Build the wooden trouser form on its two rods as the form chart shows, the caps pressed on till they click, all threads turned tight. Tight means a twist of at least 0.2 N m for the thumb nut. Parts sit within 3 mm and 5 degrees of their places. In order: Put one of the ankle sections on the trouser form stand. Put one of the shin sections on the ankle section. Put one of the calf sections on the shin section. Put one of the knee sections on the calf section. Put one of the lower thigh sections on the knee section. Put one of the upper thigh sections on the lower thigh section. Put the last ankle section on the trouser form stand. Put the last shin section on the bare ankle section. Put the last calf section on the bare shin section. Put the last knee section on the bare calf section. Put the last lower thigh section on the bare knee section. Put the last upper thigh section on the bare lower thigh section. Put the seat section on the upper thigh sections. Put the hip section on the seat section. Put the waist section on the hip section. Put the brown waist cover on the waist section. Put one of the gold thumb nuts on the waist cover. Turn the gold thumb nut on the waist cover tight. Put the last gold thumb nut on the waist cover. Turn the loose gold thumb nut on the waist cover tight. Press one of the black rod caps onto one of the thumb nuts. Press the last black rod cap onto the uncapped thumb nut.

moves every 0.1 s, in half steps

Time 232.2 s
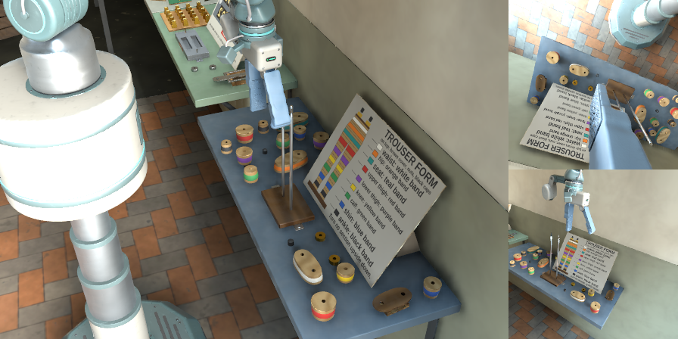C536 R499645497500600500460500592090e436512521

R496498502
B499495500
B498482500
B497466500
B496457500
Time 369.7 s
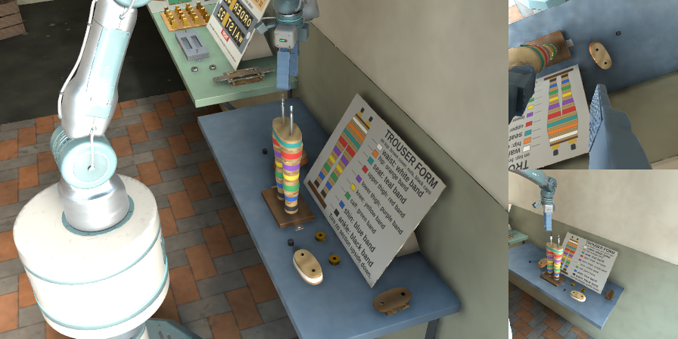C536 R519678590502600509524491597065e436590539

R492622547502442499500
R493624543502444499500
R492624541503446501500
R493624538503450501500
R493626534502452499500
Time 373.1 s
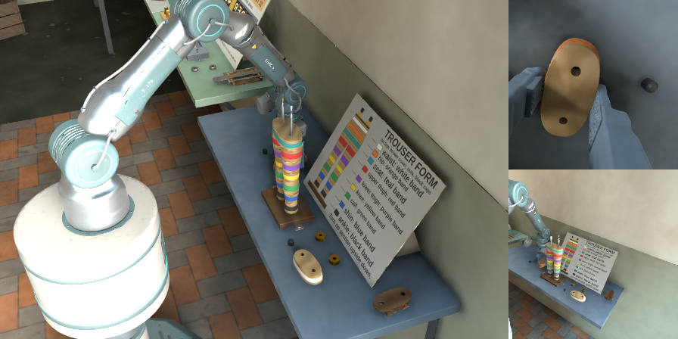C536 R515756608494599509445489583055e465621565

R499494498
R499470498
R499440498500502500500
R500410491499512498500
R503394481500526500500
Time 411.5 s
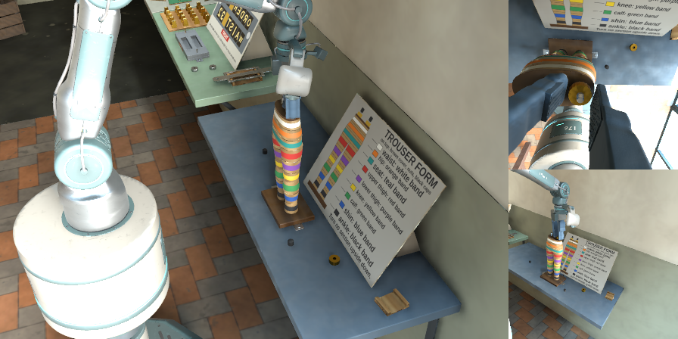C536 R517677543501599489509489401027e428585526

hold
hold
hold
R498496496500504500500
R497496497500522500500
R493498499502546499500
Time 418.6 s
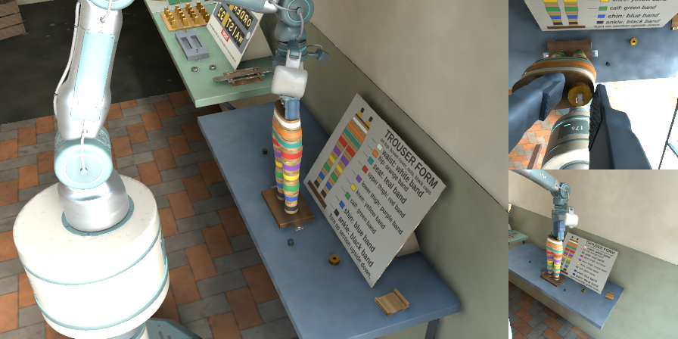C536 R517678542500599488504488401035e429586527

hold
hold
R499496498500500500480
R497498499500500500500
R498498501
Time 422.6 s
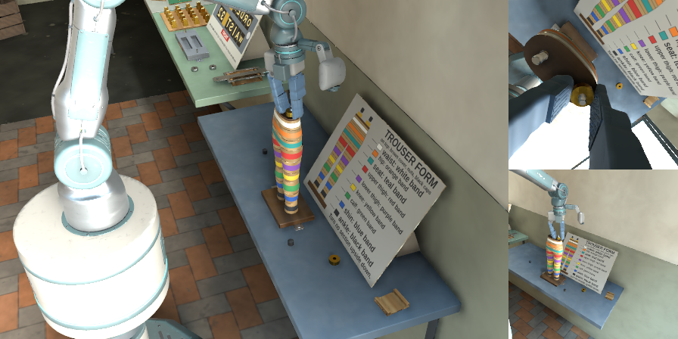C536 R520678544509599493571488431025e426585526

R496496491498558501510
R499496492500532500500
hold
hold
R498498501500496500500
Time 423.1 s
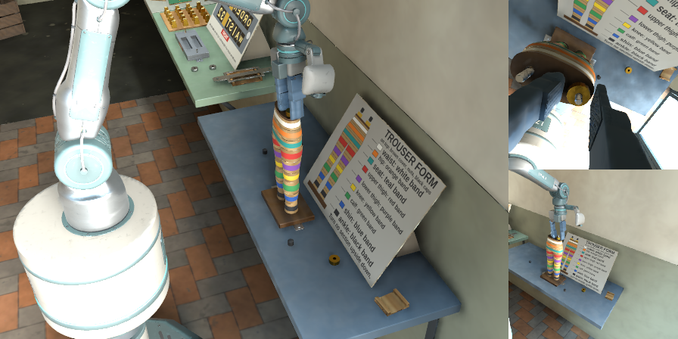C536 R519678543506599491549489414035e427585526

R501496502500476500500
R503496503500450500500
R505496507499422498500
R508498512499402498500
R506498515499392498500
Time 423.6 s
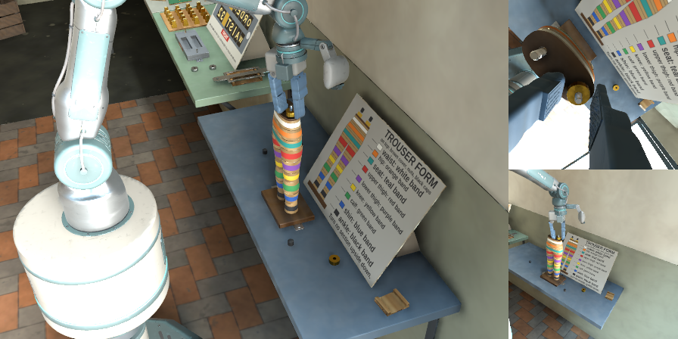C536 R521678544510599494581488442035e426585526

R505498517500390500500
R499496518500390500500
R497496517502392499500
R491496515502392499500
R489498514502390499500
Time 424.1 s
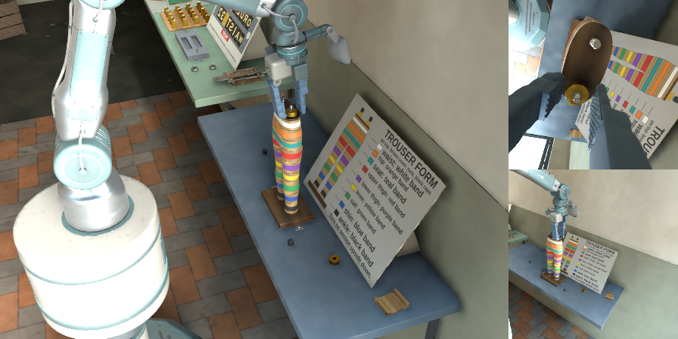C536 R521678549511599506588488546035e425584525

R486498513502390499500
R483498512500390500500
R482498508500388500500
R480498504500384500500
R480498500500384500500
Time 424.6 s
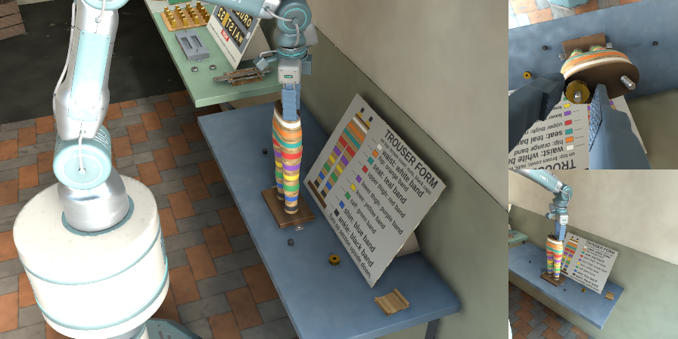C536 R518678551501599512506488599035e427585525

R479498496500384500500
R481498491500384500500
R482498488500382500500
R485498487500382500500
R489498485498384501500
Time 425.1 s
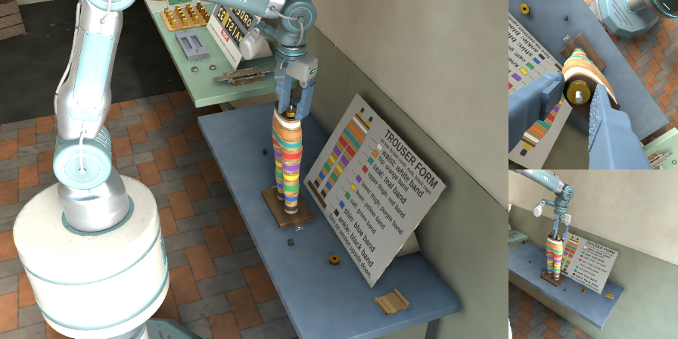C536 R513678549491599508416488552035e430586525

R492498482498384501500
R496498482498382501500
R500498480498382501500
R503498483500384500500
R508498483499384498500
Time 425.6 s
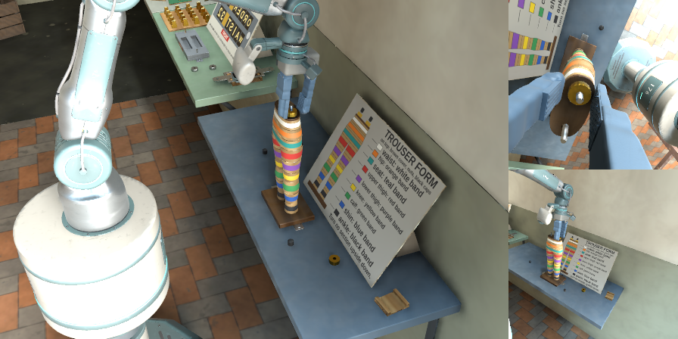C536 R513678544489599495414488451035e431586526

R511498486499384498500
R513498490497384499500
R513498494497390499500
R511496500499410498500
R507496501499436498500
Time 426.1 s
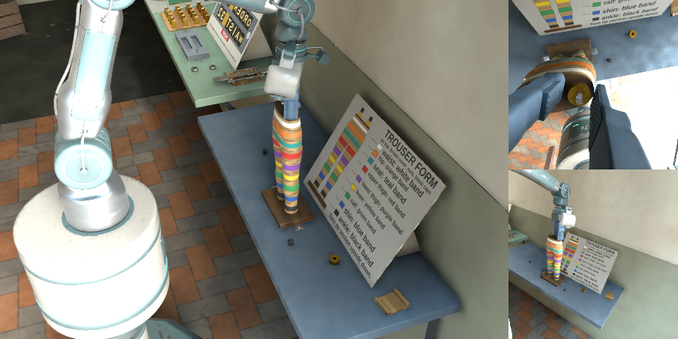C536 R517678542499599489494489401035e429586527

R503498501500466500500
hold
hold
hold
R497498499499500498480
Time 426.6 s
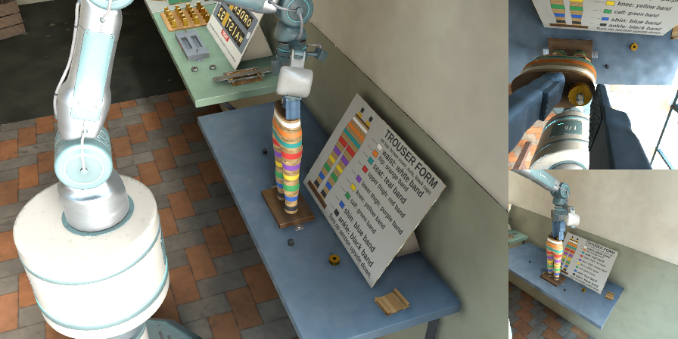C536 R518678543501599489509489401035e429586527

hold
hold
hold
R498496496502504499500
R495496498502522499500
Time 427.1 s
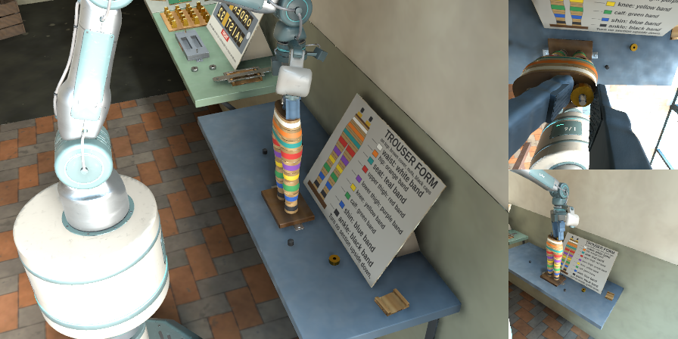C536 R517678543501599488508488401025e428585527

R491496500500546500500
R487496501501574502500
R486496504501594502500
R485496506500606500500
R486496508500608500500
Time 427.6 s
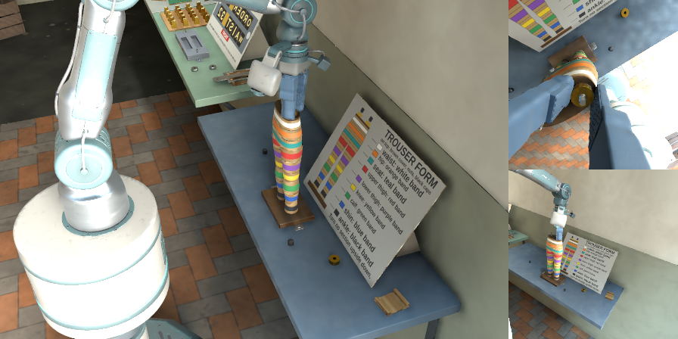C536 R515678544493599490443488419025e431586527

R488496512502610499500
R490496513502610499500
R493496514503610501500
R496496515503608501500
R498496516502608499500
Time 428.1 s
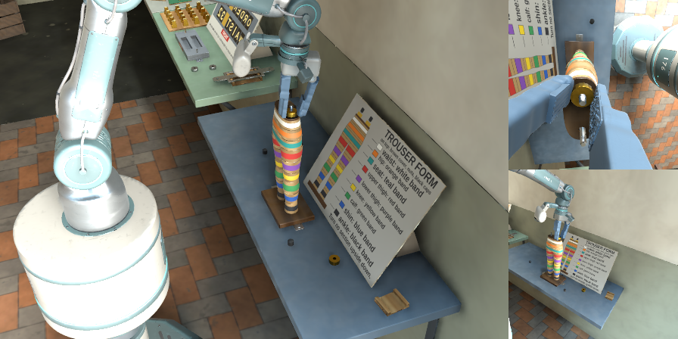C536 R514678546488599501401488505025e432587526

R503496516500610500500
R505496515500610500500
R508496514502610499500
R509496511502610499500
R511496510502610499500
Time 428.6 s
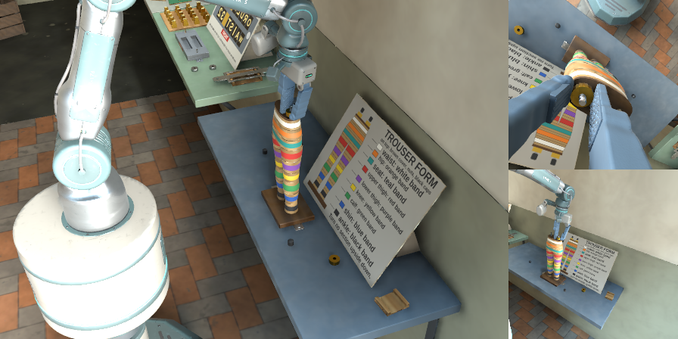C536 R515678549494599511452488587025e430586525

R513496505502608499500
R512496503501608497500
R513496501501608497500
R513496499501606497500
R511496495502604499500
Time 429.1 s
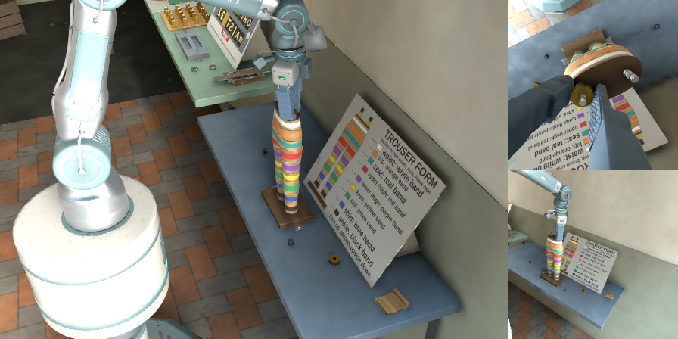C536 R518678550506599511546488588025e426585524

R510496493502604499500
R509496491499602498500
R507496490499600498500
R504496489499600498500
R501496488499600498500
